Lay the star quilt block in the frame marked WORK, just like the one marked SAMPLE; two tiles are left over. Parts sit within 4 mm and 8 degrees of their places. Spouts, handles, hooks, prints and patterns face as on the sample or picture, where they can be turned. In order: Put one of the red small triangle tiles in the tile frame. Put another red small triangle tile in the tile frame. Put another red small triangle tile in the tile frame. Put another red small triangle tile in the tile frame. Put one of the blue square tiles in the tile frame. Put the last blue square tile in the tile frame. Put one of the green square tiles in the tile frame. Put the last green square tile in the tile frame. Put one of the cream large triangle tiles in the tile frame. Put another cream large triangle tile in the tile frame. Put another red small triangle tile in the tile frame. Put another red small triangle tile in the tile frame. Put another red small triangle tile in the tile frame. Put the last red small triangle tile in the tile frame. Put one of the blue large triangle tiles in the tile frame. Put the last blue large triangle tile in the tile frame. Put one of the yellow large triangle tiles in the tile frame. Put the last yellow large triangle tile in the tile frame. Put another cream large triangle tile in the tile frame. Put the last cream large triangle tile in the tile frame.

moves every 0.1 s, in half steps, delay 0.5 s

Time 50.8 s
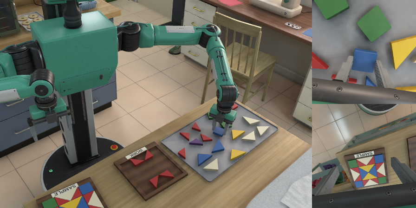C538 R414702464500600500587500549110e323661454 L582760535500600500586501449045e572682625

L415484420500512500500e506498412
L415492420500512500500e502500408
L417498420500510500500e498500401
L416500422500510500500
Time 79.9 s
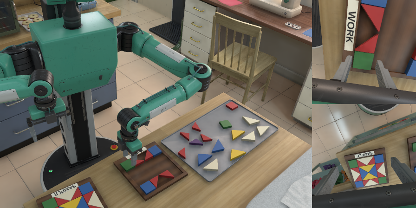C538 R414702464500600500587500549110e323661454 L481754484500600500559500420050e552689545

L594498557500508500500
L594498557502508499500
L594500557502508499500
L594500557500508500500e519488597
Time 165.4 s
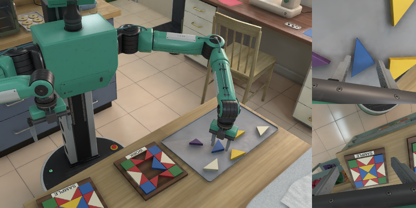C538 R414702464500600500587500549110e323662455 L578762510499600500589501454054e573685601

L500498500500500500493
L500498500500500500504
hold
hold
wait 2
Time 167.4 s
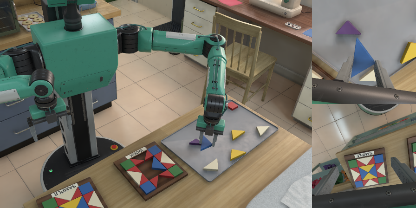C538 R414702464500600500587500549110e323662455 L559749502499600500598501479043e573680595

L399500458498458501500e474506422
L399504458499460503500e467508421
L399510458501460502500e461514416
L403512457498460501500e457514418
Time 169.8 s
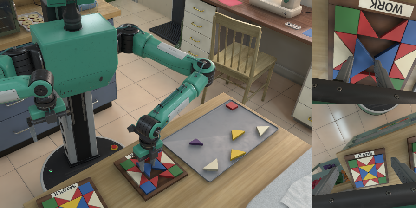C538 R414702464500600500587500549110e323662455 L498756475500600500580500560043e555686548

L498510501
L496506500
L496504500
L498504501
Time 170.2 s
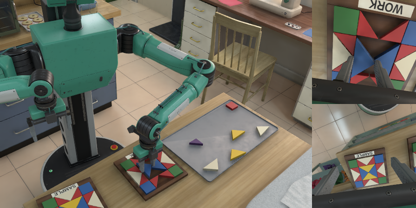C538 R414702464500600500587500549110e323662455 L498757475500600500580500560043e555687548

hold
L501500502500500500510
L501498502500500500505
hold
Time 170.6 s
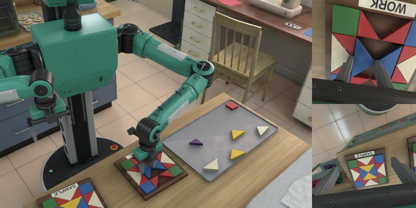C538 R414702464500600500587500549110e323662455 L498759475500600500580500560043e554688548

hold
hold
hold
L499490503
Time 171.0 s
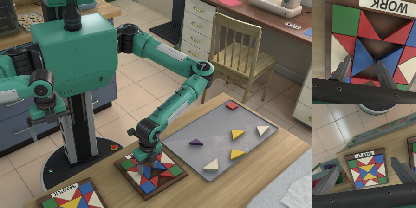C538 R414702464500600500587500549110e323662455 L498760475500600500580500560053e554689547

L501480504
L507468506500498500500
L517460513500492500500
L534460522500486500500
L550466531500478500506e528480541
L566478542500470500500e537480559
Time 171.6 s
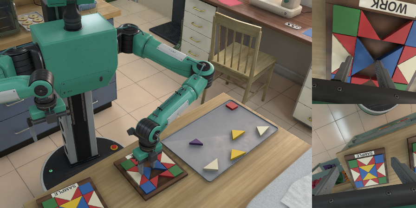C538 R414702464500600500587500549110e323662455 L498759475500600500580500560048e554689547

L579488548500464500500
L585496552500462500500
L585498552500462500500
L585498552500464500500
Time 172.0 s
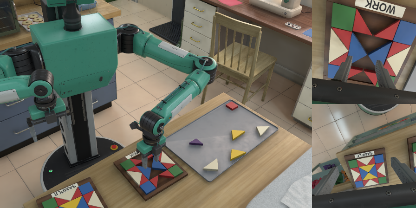C538 R414702464500600500587500549110e323662455 L502752477500600500575500566048e557685551

L585498552500462500500e526494578
L585498552500462500500
L583498551500462500500
L583498551500462500500
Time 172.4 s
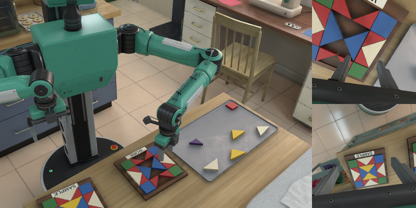C538 R414702464500600500587500549110e323662455 L519749487500600500556500583054e565683565

L585500552502462499500
L585500552502462499500e508492561
L583498551500462500500
L584498550499462498500
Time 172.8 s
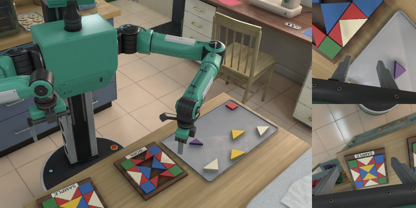C538 R414702464500600500587500549110e323663455 L537749497500600499532501595054e571682582

L583500552499464498500
L583498551500462500500
L583498551500462500500
L584502550500462500500
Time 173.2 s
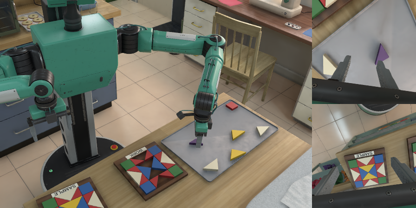C538 R414702464500600500587500549110e323662455 L555750508500600500504500600054e573682597

L584508550499462498500e497498537
L583514551499464498500e497498531
L580516549502464499500e496502525
L569518543500468500500e499504513
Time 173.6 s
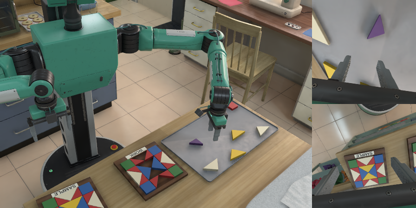C538 R414702464500600500587500549110e323662455 L572750518500600500477500597054e573682610

L557520534499474498500
L539518524499482498500
L523514515500488500500
L509506507
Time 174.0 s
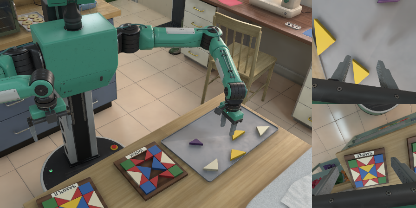C538 R414702464500600500587500549110e323662455 L590752528500600500452500588054e573681618

hold
hold
hold
hold
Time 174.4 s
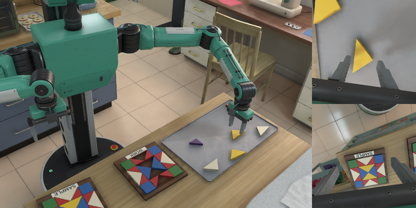C538 R414702464500600500587500549110e323662455 L601756535500600500437500578054e572682622

hold
L496498500
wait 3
L498506501
L498516501
L498522501
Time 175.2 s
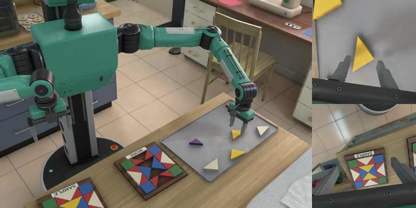C538 R414702464500600500587500549110e323662455 L602757535500600500436500577054e572683622

L498520501
L498510501
L496502501
hold
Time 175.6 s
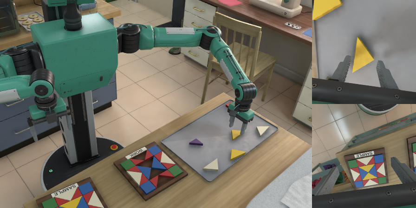C538 R414702464500600500587500549110e323662455 L602758535500600500436500577054e572683622

L499498503500500500484
hold
L498498501
hold
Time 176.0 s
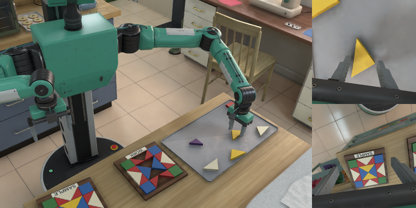C538 R414702464500600500587500549110e323662455 L602762535500600500436500577054e572684621

hold
L498498501499500498493
L498498501499500498504
L498498501500500500500
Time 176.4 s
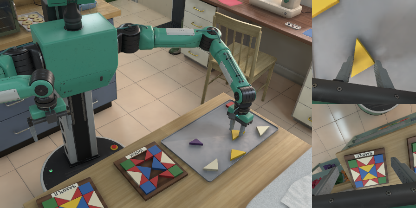C538 R414702464500600500587500549110e323662455 L602762535500600500436500577043e572684621

hold
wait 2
L498488501500506500500
L498478501500512500500
L496462500499522498500
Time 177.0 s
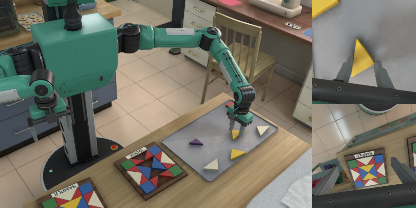C538 R414702464500600500587500549110e323662455 L602762535500600500436500577043e572684621

L491454499499532498500
L483454494500538500500
L476462492502540499500
L469468486502542499500
L461474482500542500500e503490486
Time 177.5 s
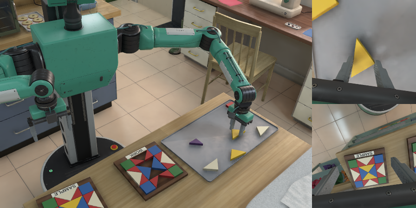C538 R414702464500600500587500549110e323662455 L602760535500600500440500580043e572684621

L454484479500540500500
L446492475500540500500
L444498474500542500500
L445498473500542500500
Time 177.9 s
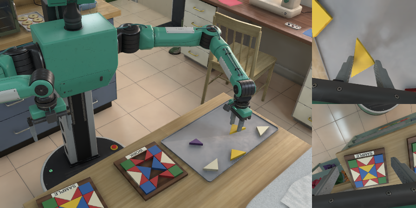C538 R414702464500600500587500549110e323662455 L599752534501600500462500592043e572682622

L446498475500540500500
L446498475500540500500
L445498473500540500500
L445498473500540500500e503496469
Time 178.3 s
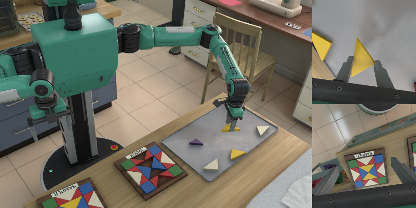C538 R414702464500600500587500549110e323662455 L590749529501600500491500600043e572681621

L445498473500540500500
L446496475500540500500
L446498475500542500500
L445498473500542500500
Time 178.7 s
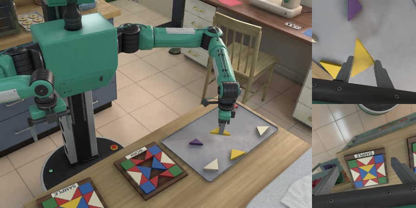C538 R414702464500600500587500549110e323662454 L579749524501600500521500598043e573681617

L445498473500540500500
L446498475500540500500
L444498476500540500500
L444498476500542500500e499494456
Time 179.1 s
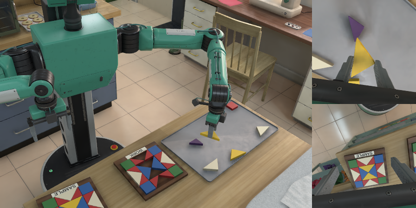C538 R414702464500600500587500549110e323662455 L568749518501600500548500588043e573681611

Re503506497 L445498473500540500500e499494456
L447496473500540500500
L445498473500540500500
L447500477500540500500
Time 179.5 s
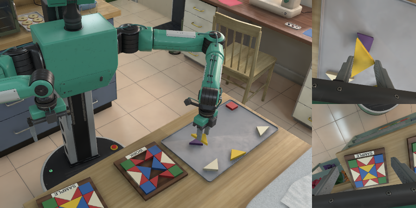C538 R414702464500600500587500549110e323662455 L557749512500600500572500570043e574682604

L446498475500542500500
L446498475500542500500
L446498475500540500500
L446498475500540500500e487500447
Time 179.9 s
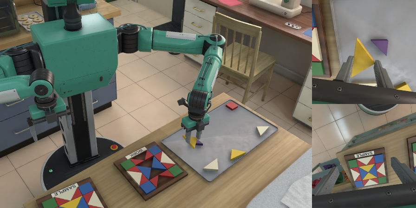C538 R414702464500600499587500549110e323663454 L546748507500600500589500545043e573681595

L446498475500540500500e488496451
L446498475500540500500e485500448
L446498475500542500500e483504449
L447494473500542500500e484498451
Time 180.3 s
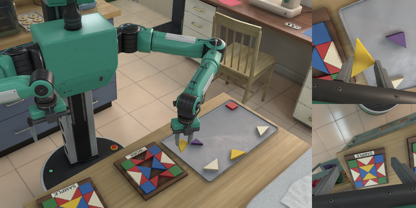C538 R414702464500600500587500549110e323663454 L535749501500600500599500517043e572682586

L446498475500540500500e481500447
L446500475500540500500e479506448
L448498474500540500500e477504449
L449504476501540502500e478502453
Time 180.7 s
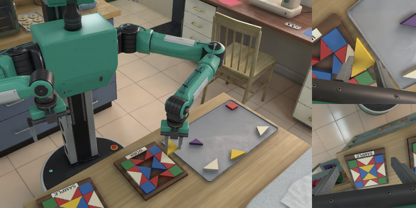C538 R414702464500600500587500549110e323663454 L523749496500600500599500488043e569682576

Re500500500 L452510479498540501500
L457514482498540501500
L465518485500538500500
L474524488500534500500
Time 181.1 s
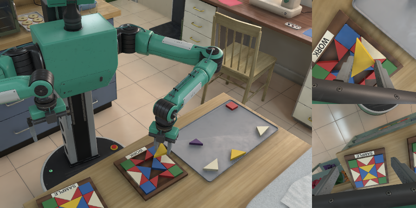C538 R414702464500600500587500549110e323663454 L512749490500600500591500459043e565682566

L485518493500526500500
L490514497500516500500
L496508500500508500500
L498504501
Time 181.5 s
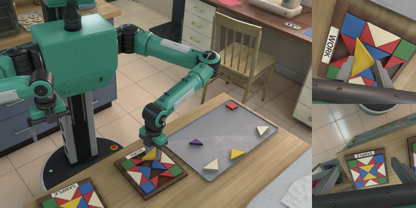C538 R414702464500600500587500549110e323662454 L502750485500600500575500434043e561682557

hold
hold
hold
hold
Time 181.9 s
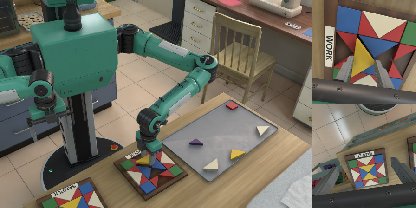C538 R414702464500600500587500549110e323662454 L498755483500600501561501421043e558684553

hold
L501498504
hold
L501498504
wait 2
L501504502
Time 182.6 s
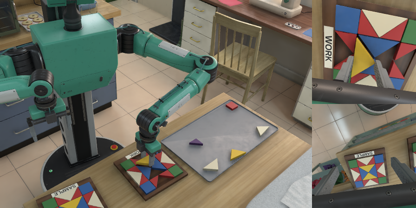C538 R414702464500600500587500549110e323662454 L498756483500600501560501420043e558685552

L501510502
L501514502
L501512502
L499510503
L500506504
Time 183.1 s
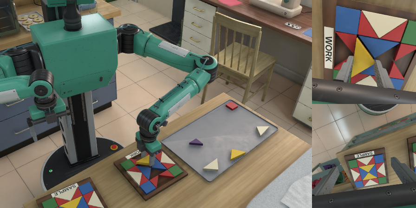C538 R414702464500600500587500549110e323662454 L498756483500600501560501420043e558685553

L500504504
L499504503
hold
L501502502500500500510
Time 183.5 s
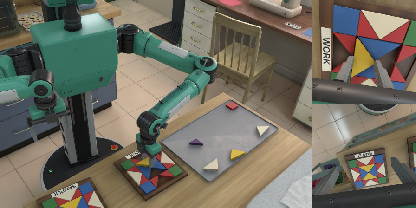C538 R414702464500600500587500549110e323662454 L498758483500600501560501420043e558686553

L501500502500500500505
hold
hold
hold
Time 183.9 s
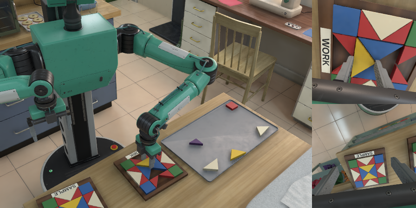C538 R414702464500600500587500549110e323662454 L498760483500600501560501420043e558687553

hold
L499488503
L501478504
L510468505
L522462507500502500500
L540460511
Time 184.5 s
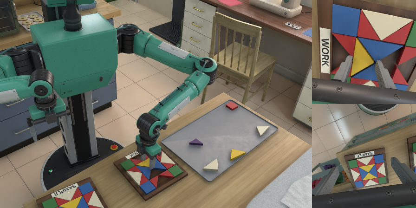C538 R414702464500600500587500549110e323662454 L498760483500600501560501420048e558687553

L561466514500502500506
L582478519500502500500e528484552
L597488522500504500500e528490560
L604496523500504500500e527496562
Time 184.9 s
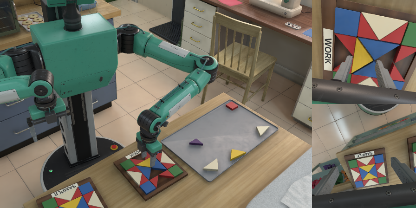C538 R414702464500600500587500549110e323662454 L499755484500600501560501420048e559686553

L606500523500504500500e525496563
L604500523500504500500e521496556
Re502496499 L606496523500504500500
L604498523
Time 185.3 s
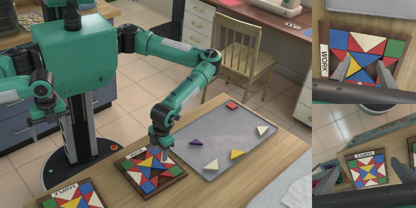C538 R414702464500600500587500549110e323662454 L513750486500600501559501419054e563682562

L604498523499504498500
L604500523
L606498523499504498500
L604504523
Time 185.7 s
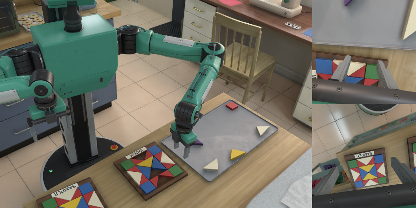C538 R414702464500600500587500549110e323663455 L535750491499600501556501417054e569681575

L604508523500504500500
L604512523
L599516521500504500500e500506506
L588520519e499506498
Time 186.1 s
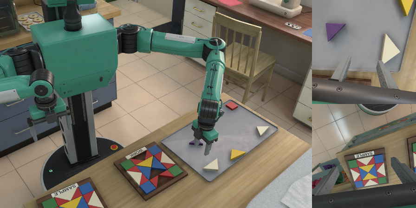C538 R414702464500600500587500549110e323662455 L558750495499600501554501416054e572680585

L572520516499502498500e500506494
L547520512
L530512506
L512506504
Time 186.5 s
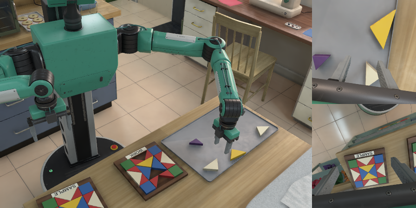C538 R414702464500600500587500549110e323662455 L580752500499600501552501415054e573682591

hold
hold
L498498501
hold
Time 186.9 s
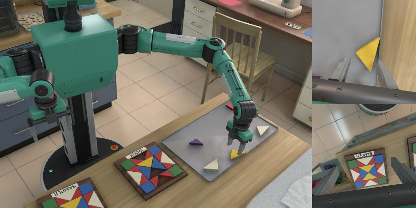C538 R414702464500600500587500549110e323663455 L593757502499600501551501414054e573683592

hold
hold
L497498499
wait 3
L496506501500502500500
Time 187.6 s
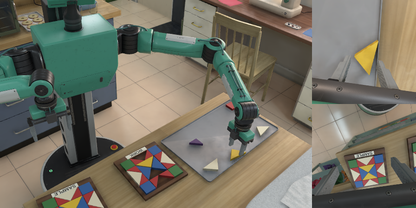C538 R414702464500600500587500549110e323663455 L594757503500600501551501414054e573684591

L496516501
L498522501
L501520502
L499512503
hold
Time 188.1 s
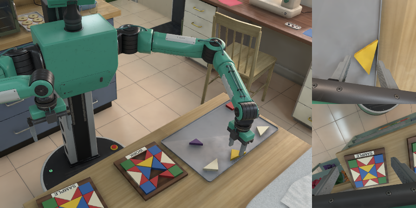C538 R414702464500600500587500549110e323663455 L594757502500600501551501414054e572684591

hold
L498498501500500500484
hold
L498498501
